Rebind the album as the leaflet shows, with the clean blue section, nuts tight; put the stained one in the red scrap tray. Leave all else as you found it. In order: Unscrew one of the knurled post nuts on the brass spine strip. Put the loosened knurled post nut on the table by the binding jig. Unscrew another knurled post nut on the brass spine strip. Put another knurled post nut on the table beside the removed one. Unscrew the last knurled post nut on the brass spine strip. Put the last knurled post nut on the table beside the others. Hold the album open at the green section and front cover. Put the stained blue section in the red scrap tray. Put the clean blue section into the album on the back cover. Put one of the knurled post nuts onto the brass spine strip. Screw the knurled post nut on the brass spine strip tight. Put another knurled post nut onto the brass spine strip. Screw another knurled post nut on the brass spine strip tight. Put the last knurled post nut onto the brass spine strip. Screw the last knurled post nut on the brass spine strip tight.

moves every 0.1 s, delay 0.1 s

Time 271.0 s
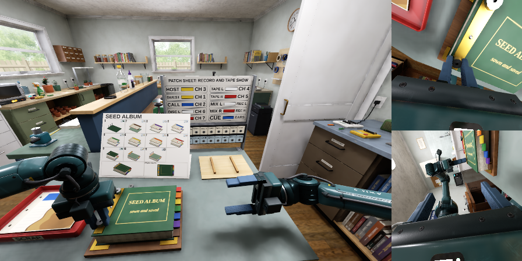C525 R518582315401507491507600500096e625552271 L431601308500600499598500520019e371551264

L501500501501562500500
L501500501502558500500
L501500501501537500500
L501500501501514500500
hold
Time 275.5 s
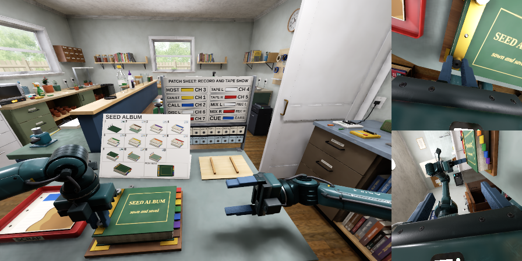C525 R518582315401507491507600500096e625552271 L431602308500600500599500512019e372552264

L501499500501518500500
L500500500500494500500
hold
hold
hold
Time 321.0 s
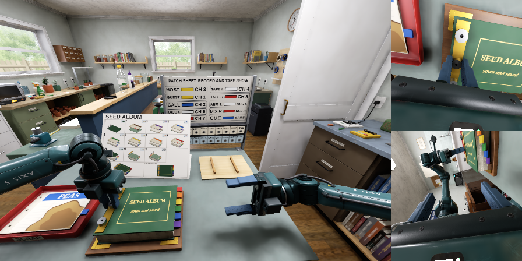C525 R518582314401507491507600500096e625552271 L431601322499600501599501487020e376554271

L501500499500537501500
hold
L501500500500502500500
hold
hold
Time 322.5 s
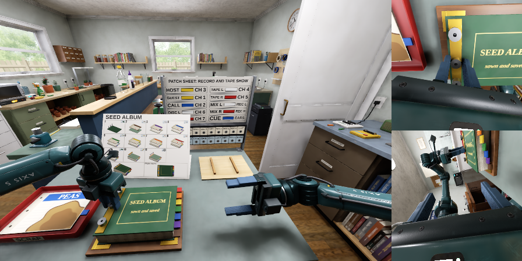C525 R518582315401507491507600500096e625552271 L431602321499600501600501500026e376554272

L500500501500447499500
L500499500500447499500
L500500500500449498500
L500500500500448499500
L500500500500448499500
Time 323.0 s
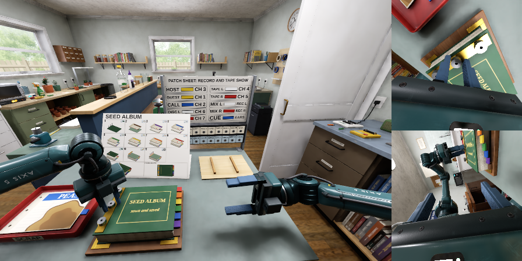C525 R518582315401507491507600500096e625552271 L431601322499600501565500576026e376553272

L500500500500448499500
L500500500500451499500
L500500500500469499500
L500500500500489499500
L500500500500498500500
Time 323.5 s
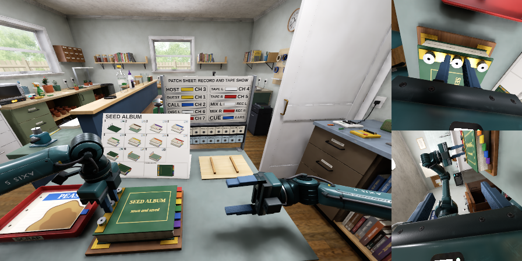C525 R518582315401507491507600500096e625552271 L431601321500600501495499600026e376554271

hold
hold
L500500500500501500483
L500500500500505500500
L500500500500522500500
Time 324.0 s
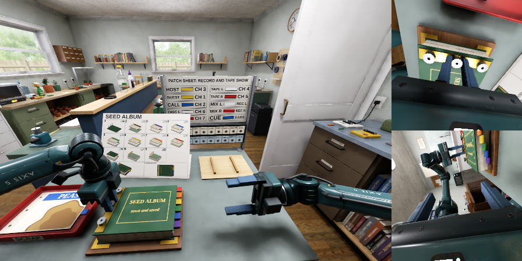C525 R518582315401507491507600500096e625552271 L431601322499600501498499600019e376554272

L500500500500540501500
L500500500500550501500e500497500
L500500500501549501500
L500500501501538501500
R500500500 L500500500500498500500
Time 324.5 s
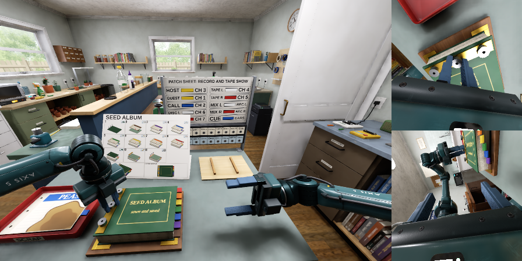C525 R518583315401507491507600500096e625552271 L431602321499600501564500577019e376554272

hold
hold
hold
hold
L500500500500499500510
L500500500500500500507
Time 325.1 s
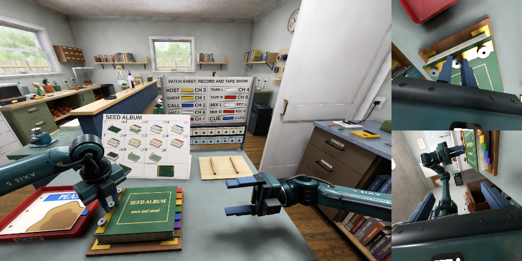C525 R518582314401507491507600500096e625552271 L431602321499600500557500582019e376555272

hold
hold
hold
L500491500
L500478500500499499534
L499469499
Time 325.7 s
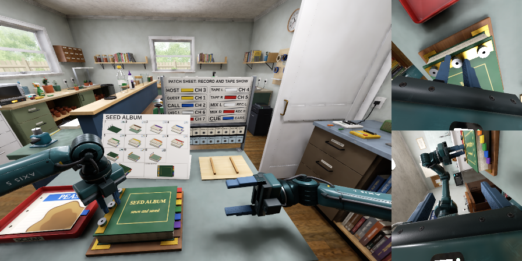C525 R518582314401507491507600500096e625552271 L431601321499600500557500582026e376554272

L496468497
L487470493
L476470487
L473475485
L478481488
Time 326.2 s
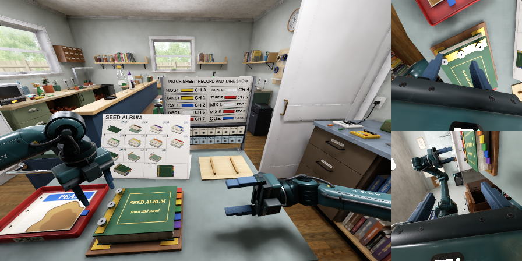C525 R518582314401507491507600500096e625552271 L424583317500600501556499583060e372548265

L486489493
L494495497
hold
hold
hold
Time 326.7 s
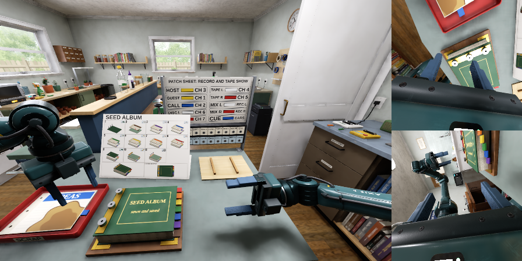C525 R518582314401507491507600500096e625552271 L419579315500600500557500582060e371547262

hold
hold
hold
hold
hold
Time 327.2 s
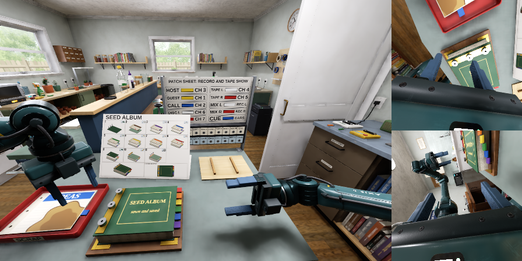C525 R518582314401507491507600500096e625552271 L419579315500600500556500583060e371547263

hold
hold
hold
hold
hold
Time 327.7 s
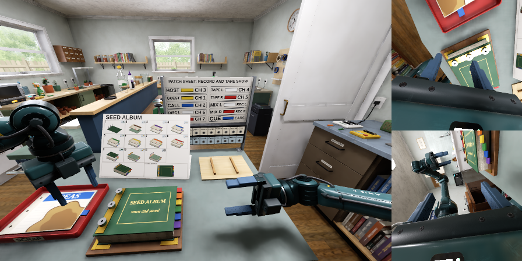C525 R518582314401507491507600500096e625552271 L419579315500600500556500583060e371547263

done
